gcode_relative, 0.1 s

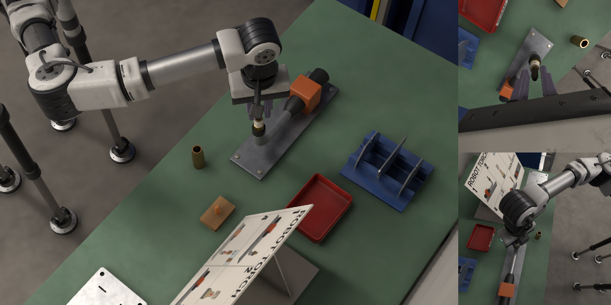R 796 48 183, 0 0 -100, -75 -67 0, 22. Camera 1166 -556 1265, -30 40 -87, 83 55 -3

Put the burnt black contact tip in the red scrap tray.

G91 G1 X0.0 Y0.0 Z0.0 A0.0 B0.0 C-11.7 S22.0
